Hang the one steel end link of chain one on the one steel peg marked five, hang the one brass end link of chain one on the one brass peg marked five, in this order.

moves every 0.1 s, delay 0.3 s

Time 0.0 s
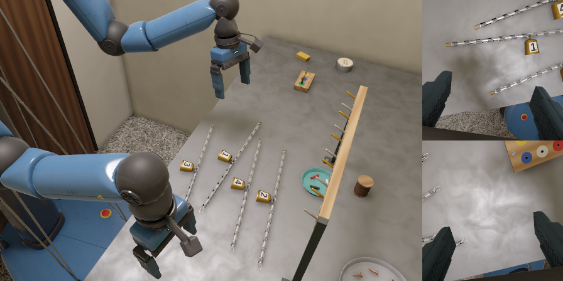C547 R482661329512599502441508420094e405629357 L517661452514597481427497431094e434632472

hold
R500502500 L500502500
R500509500e500509500 L500509500e500509500
R499517500e500518500 L499517500e500518500
R500523500e499522500 L499523500e499522500
R501524500e499521500 L500524500e499521500
R500522500e499521500 L500523500e499521500
R499520500e500521500 L500521500e500521500
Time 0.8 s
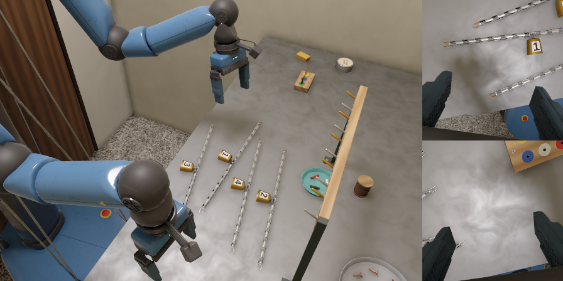C547 R482670329512599502441508420094e405635357 L517670452514597481427497431094e434638472

R499520500e500521500 L500520500e500521500
R500518500e500520500 L500518500e501520500
R500512500e502517499 L500511500e502518500
hold
hold
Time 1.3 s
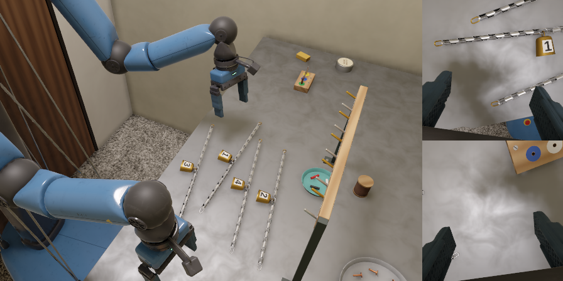C547 R482680329512599502441508420094e405646357 L517680452514597481427497431094e434650472

hold
hold
hold
R502500506500503499460 L503500502502510497460
R503499513500507497460 L507500503505521493460
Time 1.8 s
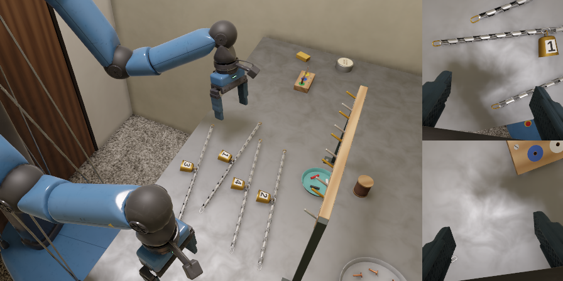C547 R482681329512599502441508420094e405648357 L517681452514597481427497431094e435652472

R504499519501511495460 L510499505507530490460
R505499523501513494460 L512499505509538488500
R505499524501514495463 L513499506511541488460
R506499523502515495500 L513499505512541489467
R506500522503514495500 L512500505512542490500
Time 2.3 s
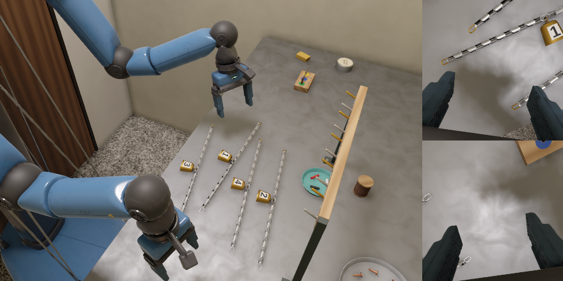C547 R484681337518598500430513430063e402651361 L521681454520597483406514470073e435652473

R505501522503514495500 L511501505512542490500
R504501521503514496500 L511501505512542491500
R504501521503514497500 L510501504513542492500
R504501520504514497500 L510501504513542492500
R504502520504514497500 L510502504513543492500
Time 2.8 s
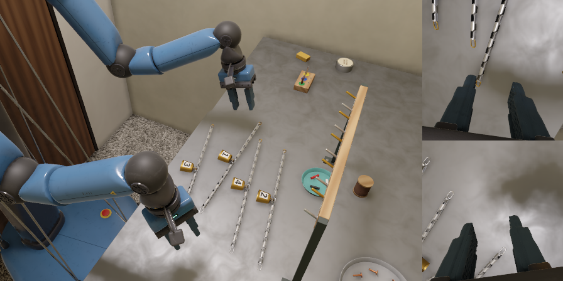C547 R488681349527596498415523452040e399653366 L528681457526595486419530550040e437651473

R504503519504513497500 L509502504513543493500
R503503518504513498500 L508503504513542494500
R503503517505514498500 L508503504513542494500
R503504517505514499500 L508503503512543495500
R503504516505513500500 L507504503512543495500
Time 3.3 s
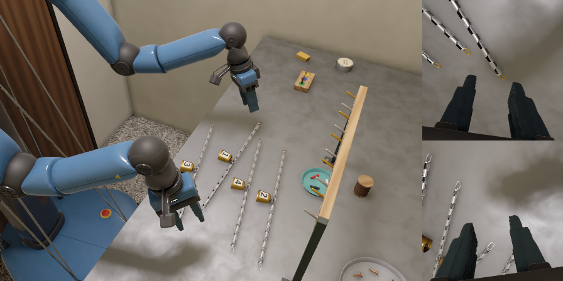C547 R490682360531595497407530478040e397654370 L533682459529595486486518597040e440649473

R503504516505513500500 L507505503512543495500
R502505515505514500500 L506505503511543496500
R502505514505513500500 L506504502510543497500
R502505513506513501500 L505506502509544497500
R502506513506513502500 L505506502508544496500
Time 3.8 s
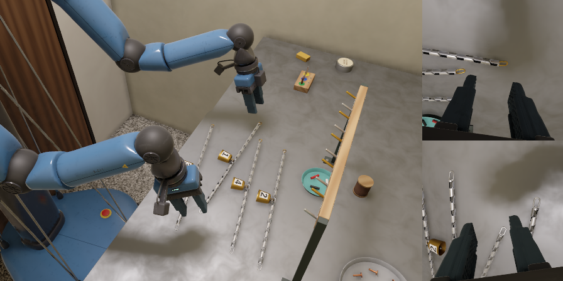C547 R492685369531595498405531506040e397654373 L537685460526595485563495578040e444646474

R502507513505513502500 L504507502508544496500
R501507512505514502500 L504506502507544496500
R500507511505514503500 L504507502506544497500
R500507510505512504500 L503507502504543497500
R501506507504510503500 L502506501503534498500
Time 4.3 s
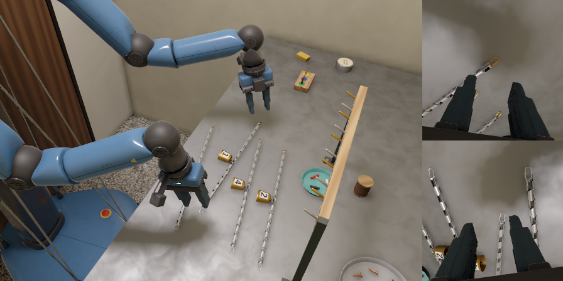C547 R493688376528596500410527533040e399653375 L540689461518597481598483504040e450642475

R501504505503507502500 L501504501502523498500
R500502503502503501500 L500501500501512499500
L499500500500504500500
hold
hold
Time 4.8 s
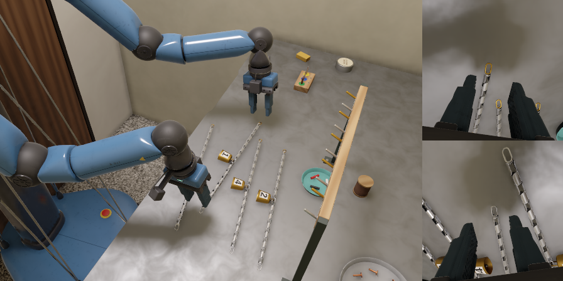C547 R493691379524597502415520549040e402652376 L541692462510597478585480451040e456638476

R502505501501500503486 L500505498502499502486
R505511503503500506500 L499511496503499506500
R506517503505499509500 L500516495505499509500
R506520503507499511500 L500519496507499511500
R504517502505499508500 L499517497505499509500
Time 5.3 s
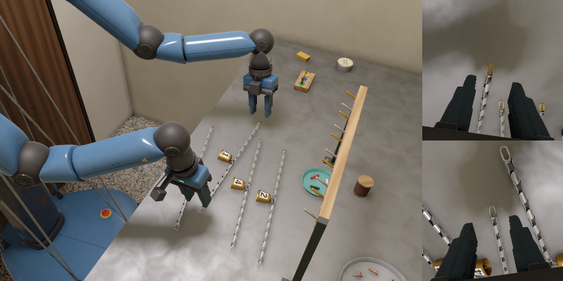C547 R494694380519598504414515550040e404651375 L541694461506598480586485451036e458636475

R502512501503500504500 L499512498503500504500
R500509501 L499509500501500501500
R499507501 L499506500
R499504500 L499503501
hold
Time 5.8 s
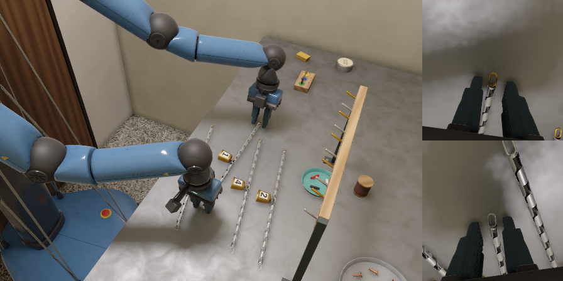C547 R496702381507599512413500550026e412646374 L541703460493599488587500451026e467625472

L500501500
R499501500500500501474 L500501500500500500474
hold
hold
hold
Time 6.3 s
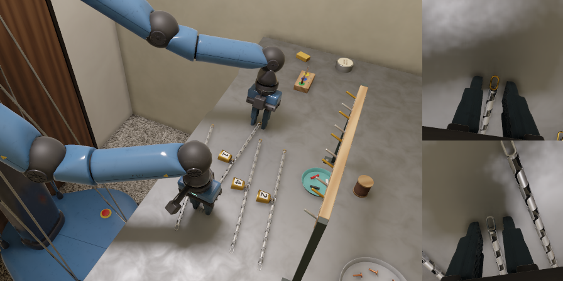C547 R496703381507599512413500550026e412646374 L541703460494599488587499451026e467625472

L501501499500500500500
hold
hold
hold
R503491505497497498500 L498491495500502497500
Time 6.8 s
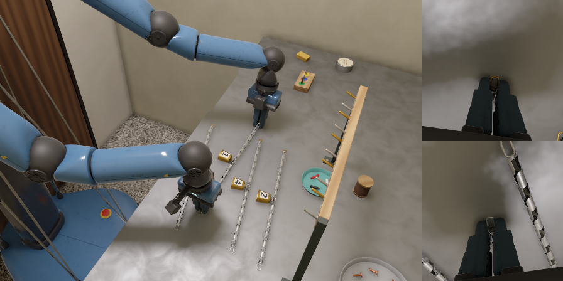C547 R496703381507599512413500550009e412646374 L541703460493599488587500451009e467625472

R506480510494495497500 L495480490501504494500
R507469514492493496500 L491470486501506491500
R507462515490492495500 L490463485501507490500
R507458515489491495500 L490458484502507489500
R508456514488490495500 L491455482502508487500
R508455511488490494500 L492454482502509487500
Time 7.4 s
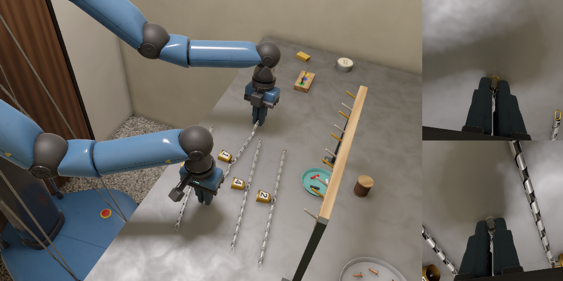C547 R499694386511599503409508542009e413645379 L538694455503599489583491445009e455638470

R509454509487490494500 L494454483502509487500
R508457506487490494500 L496456483502509487500
R508459502487490494500 L497458483502509486500
R507461498487490494500 L498459482502509486500
R508462495487489494500 L499462481502509487500
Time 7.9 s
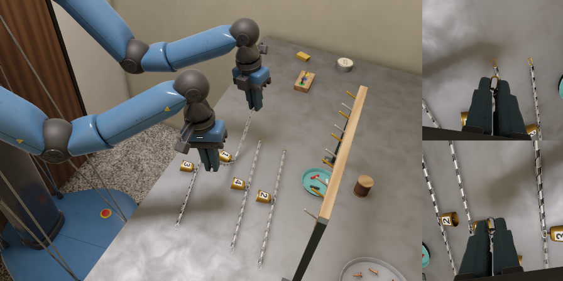C547 R503669392523596483405526520009e418641387 L534669446526596490569474433009e446644466

R509466491488489494500 L502465480502509487500
R510469488488490494500 L503468479502509486500
R511472484487490494500 L504471478502509486500
R511475482487490494500 L506474476501509486500
R512479478487490493500 L508477474501508486500
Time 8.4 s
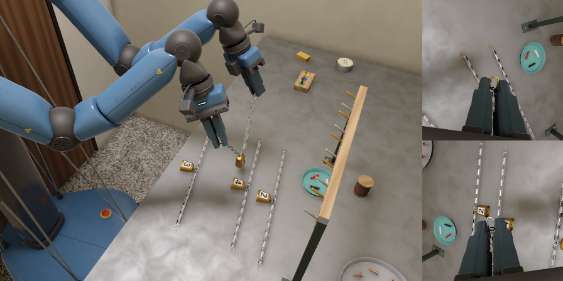C547 R508649389538587467408538493009e420639390 L534648436548587487548461421009e444645462

R513482475487489493500 L509481473502508486500
R515486473487489494500 L510485470502509486500
R516489470487490494500 L511488468502509486500
R518492467487490493500 L513491467502509486500
R519494465487489493500 L515493465501509486500
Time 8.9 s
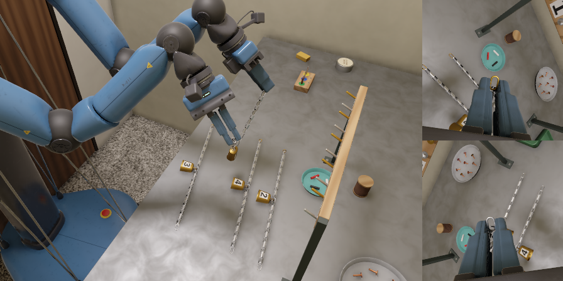C547 R516636376556570456418542462009e419641387 L538635420568570479520454413009e442645457

R521498463487489494500 L516496463501509486500
R523500461488489493500 L517499461502509486500
R524503460488490493500 L519501459502509486500
R525504459488490493500 L520503458501509486500
R522504466490491495500 L517503464501507489500
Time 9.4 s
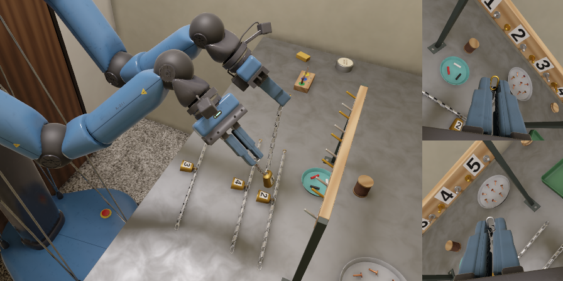C547 R525633358571554454431539439009e415644378 L545632402578554469496455411009e441644451

R516504475493494496500 L513503475501505492500
R509502487496497497500 L507501487500503495500
R503500496498498499500 L502500496
hold
hold
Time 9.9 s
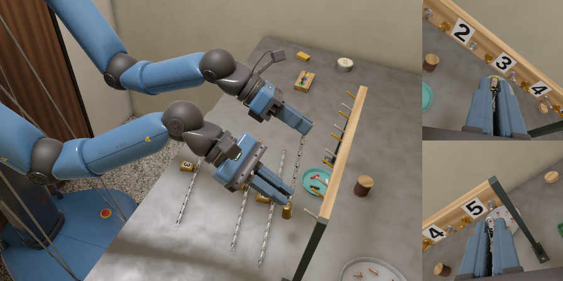C547 R536636340582539457444532423009e415644370 L554634383583538460476460412009e442641447

hold
hold
hold
hold
hold
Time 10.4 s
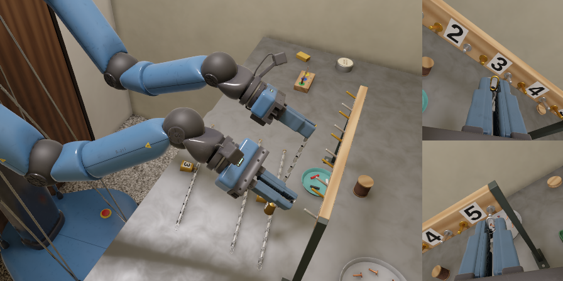C547 R536636339582538458445531422009e415645370 L554634383583538459475460412009e442641447

hold
hold
hold
hold
hold
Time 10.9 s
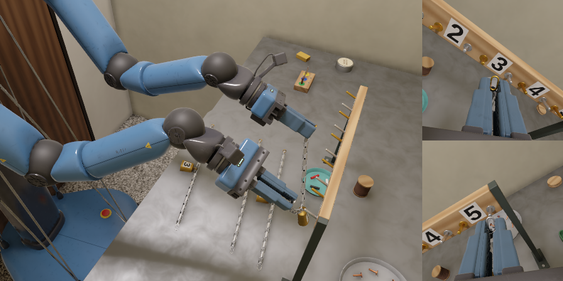C547 R536636339582538458445531422009e415644370 L554634383583538459475460412009e442641447

hold
hold
hold
hold
hold
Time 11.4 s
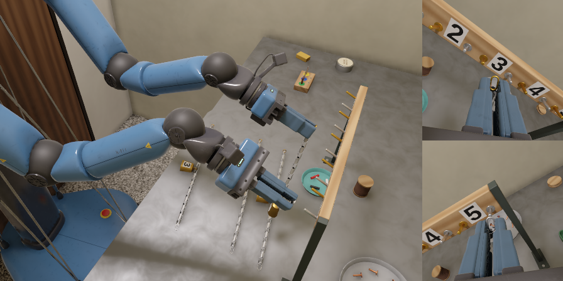C547 R536636339582538458445531422009e415644370 L554634383583538459475460412009e442641447

hold
hold
hold
hold
hold
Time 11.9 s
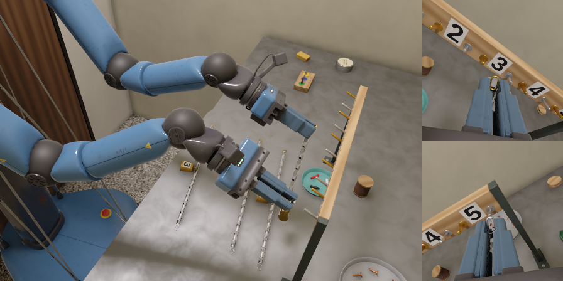C547 R536636339582538458445531422009e415644370 L554634383583538459475460412009e442641447

hold
hold
hold
hold
hold
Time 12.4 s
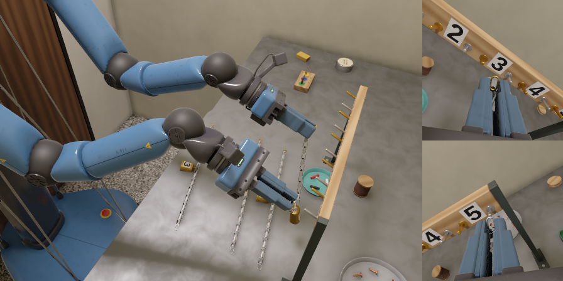C547 R536636339582538458445531422009e415644370 L554634383583538459475460412009e442641447

hold
hold
hold
hold
hold
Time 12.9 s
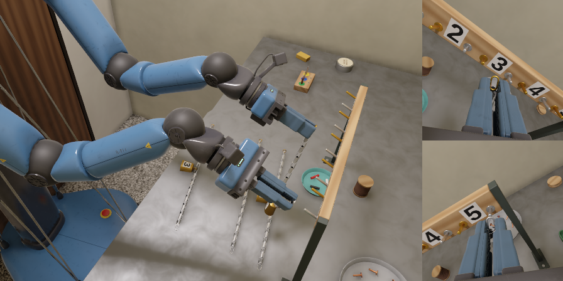C547 R536636339582538458445531422009e415644370 L554634383583538459475460412009e442641447

hold
R503502500
R506504499
R508504498
R507503497
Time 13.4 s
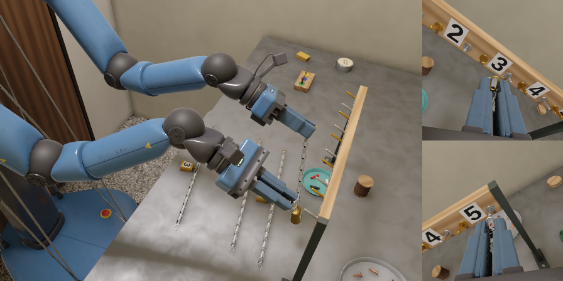C547 R537636339582538458445531422009e415644370 L554634383583538459475460412009e442641447

R504502498
hold
hold
hold
hold
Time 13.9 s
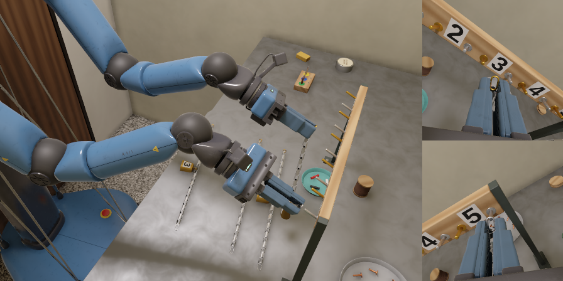C547 R540638338582538458445531422009e417643370 L554634383583538459475460412009e442641447

hold
hold
hold
hold
hold
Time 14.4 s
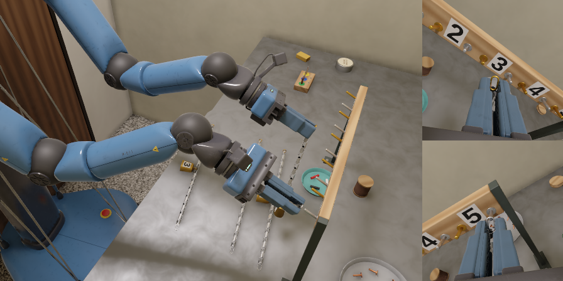C547 R540638338582538458445531422009e417643370 L554634383583538459475460412009e442641447

hold
hold
hold
hold
hold
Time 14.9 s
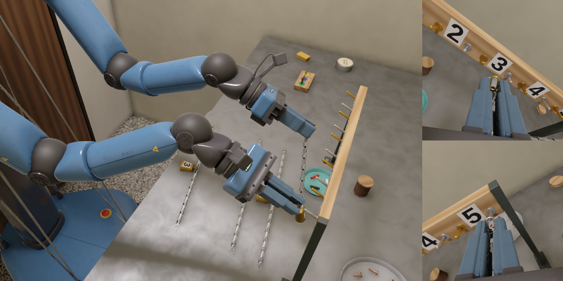C547 R540638338582538458445531422009e417643370 L554634383583538459475460412009e442641447

hold
hold
hold
hold
hold
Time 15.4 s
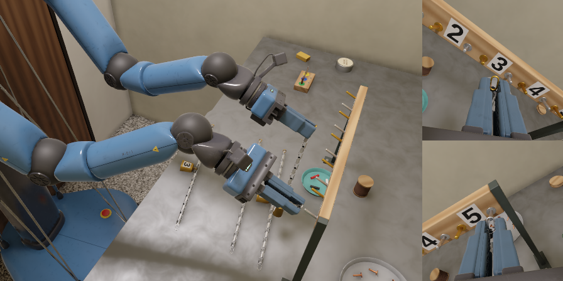C547 R540638338582538458445531422009e417643370 L554634383583538459475460412009e442641447

hold
R502500499
R503501498
R504502498
R504502498
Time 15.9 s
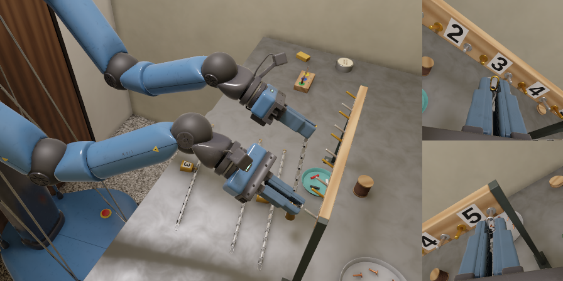C547 R540638338582538458445531422009e417643370 L554634383583538459475460412009e442641447

R505502497
R506503497
R507504497
R507504497
R504502498
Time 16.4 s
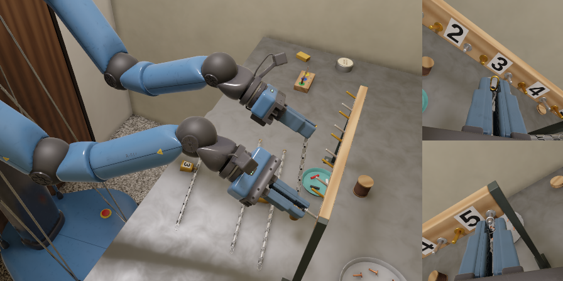C547 R543639337582538458446531422009e419641369 L554634383583538459475460412009e442641447

hold
hold
hold
hold
hold
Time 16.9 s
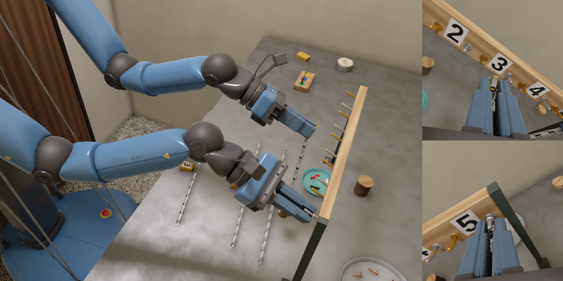C547 R545641336582538458445531422009e420640368 L554634383583538459475460412009e442641447

hold
hold
hold
hold
hold
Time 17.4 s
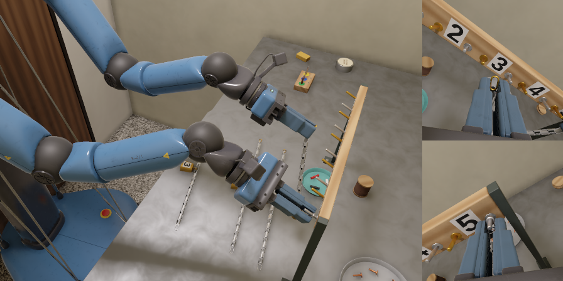C547 R545641336582538458446531422009e420640369 L554634383583538459475460412009e442641447

hold
hold
hold
hold
hold
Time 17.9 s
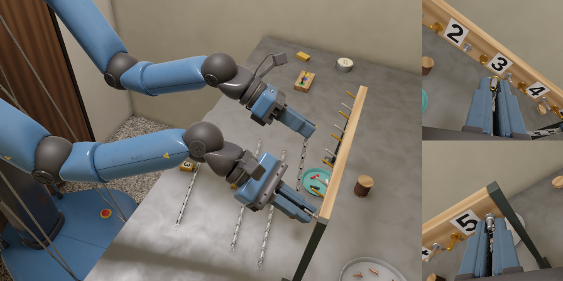C547 R545641336582538458446531422009e420640369 L554634383583538459475460412009e442641447

hold
hold
hold
hold
hold
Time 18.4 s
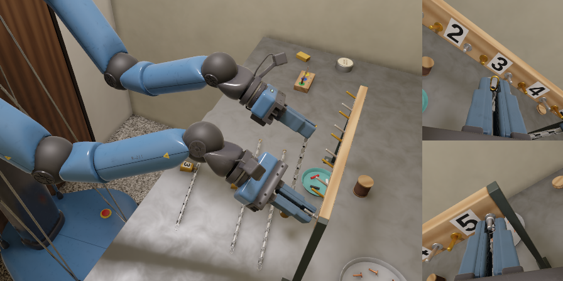C547 R545641336582538458446531422009e420640369 L554634383583538459475460412009e442641447

hold
hold
hold
hold
hold
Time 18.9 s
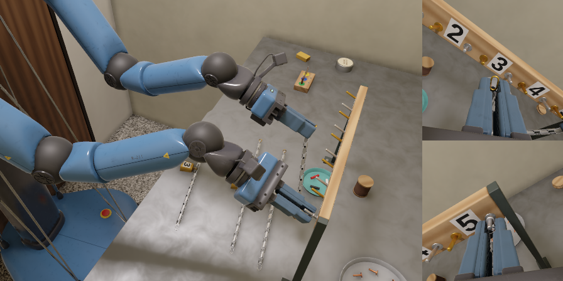C547 R545641336582538458446531422009e420640369 L554634383583538459475460412009e442641447

R500499500500500500510
hold
hold
hold
R499499501
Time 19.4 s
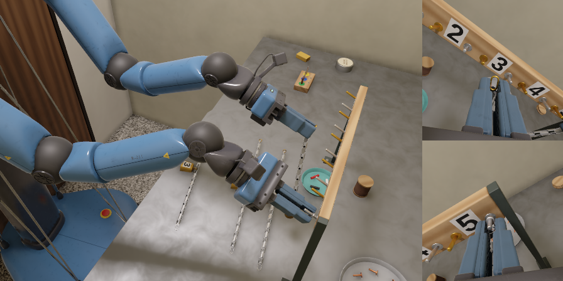C547 R545641336582538458446531422009e420640368 L554634383583538459475460412009e442641447

R492496504 L499500499502501499500
R482491507500501500540 L497500496503501498500
R472486507501502499540 L490499486505502498500
R464483505503503498540 L484498474506503497500
R462484495505506497540 L481498465506503497500
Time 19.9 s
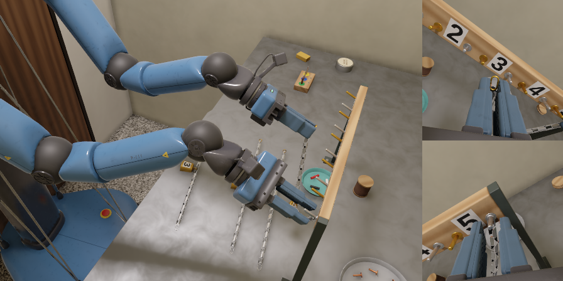C547 R541639337582538457445531423033e418642369 L554634382583537460474462411009e442641446

R464488484507509496532 L481499461506503497500
R467491473507509496500 L484500462505502498500
R470493467506508496500 L487502465504502498500
R472495463505507497500 L491502471504502498500
R474497461505506498500 L494501476503502499500
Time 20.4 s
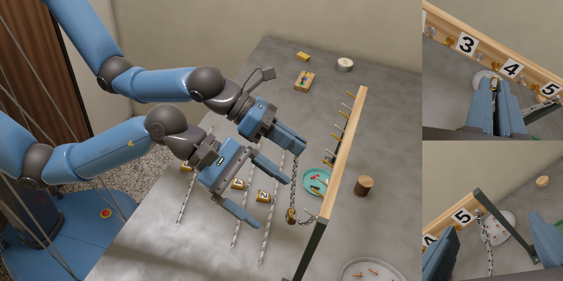C547 R522631333579538452439542433094e407649369 L544634364583538460468473409009e439639438

R475497460504505498500 L495501481502501499500
R477497461503504498500 L497502486502501499500
R482498469502503498500 L498502490502501499500
R488500478502503499500 L500501494
R494499489 L505502496
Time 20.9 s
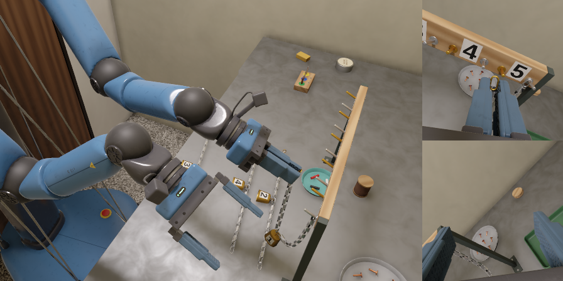C547 R509630314576538447435550442094e400652363 L541635352583538460465479409009e439635431

L510504496
R500499500 L508504497
R500500500 L503501499
hold
hold
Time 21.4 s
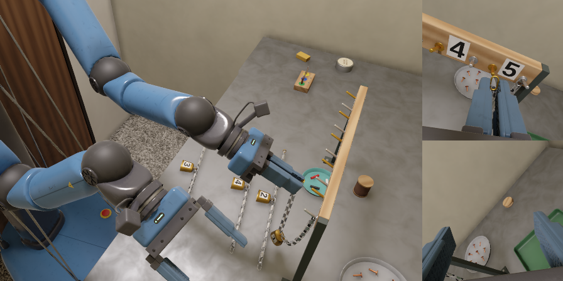C547 R504629306575538446434552446094e399652361 L543637349583538460464481409009e440632429

hold
hold
hold
hold
hold
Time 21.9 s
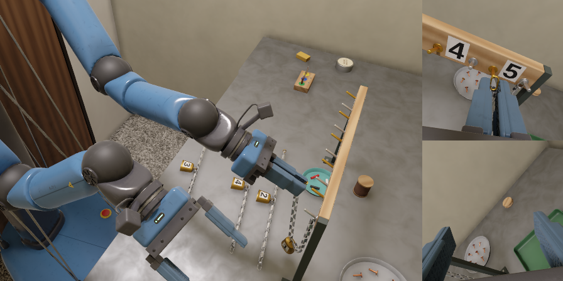C547 R504630306575538446434552446094e399652361 L543637349583538459464481409009e441632429

hold
hold
hold
hold
hold
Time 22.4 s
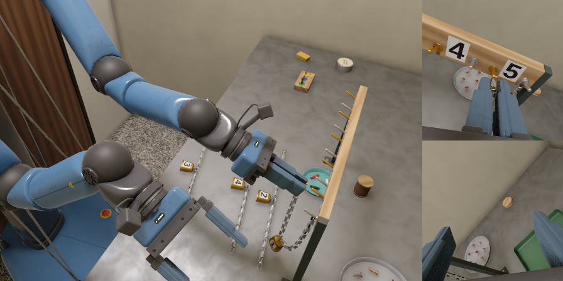C547 R504630306575538446434552446094e399652361 L543637349583538459464481409009e441632429

hold
hold
hold
hold
hold
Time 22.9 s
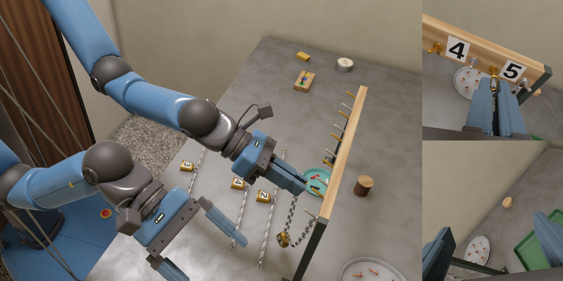C547 R504630306575538446434552446094e399652361 L543637349583538459464481409009e441632429

hold
L502501499
L504502498
L505502498
L505502498
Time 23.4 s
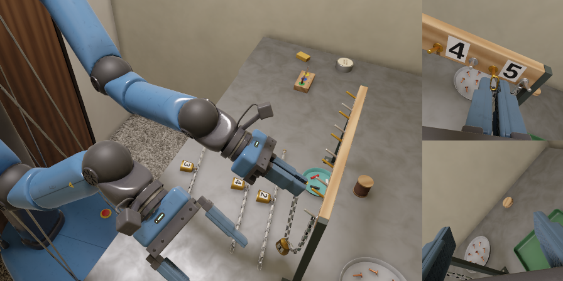C547 R504630306575538446434552446094e399652361 L543637349583538459464481409009e441632429

L505502498
L505501498
L505502498
L506503497
L507504496
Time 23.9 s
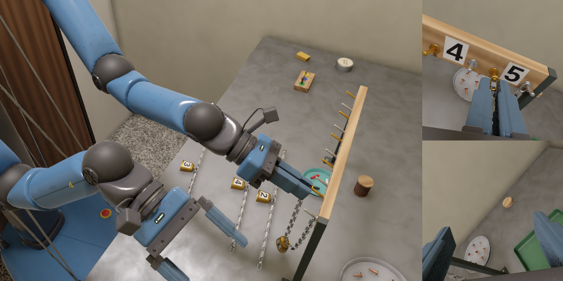C547 R504630306575538446434552446094e399652361 L546638347583538459464481409009e443630428

L506504496
L503503498
hold
hold
hold
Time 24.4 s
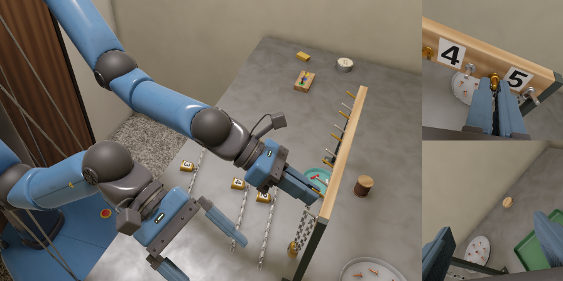C547 R504630306575538446434552446094e399652361 L550641346583538460464481409009e445626426

hold
L500500500
hold
hold
hold
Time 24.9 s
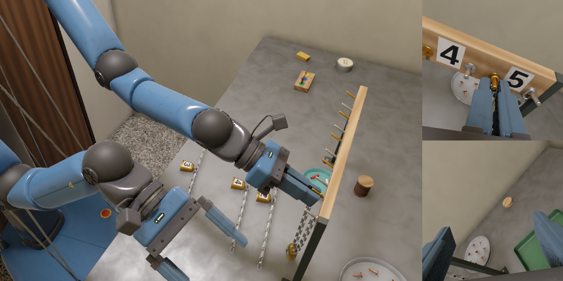C547 R504630306575538446434552446094e399652361 L550641346583538459464481409009e445626426

hold
hold
hold
hold
hold
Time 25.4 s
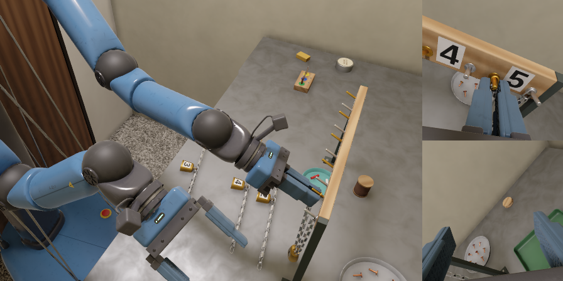C547 R504630306575538446434552446094e399652361 L550641345583538459464481409009e445626426

hold
hold
hold
hold
hold
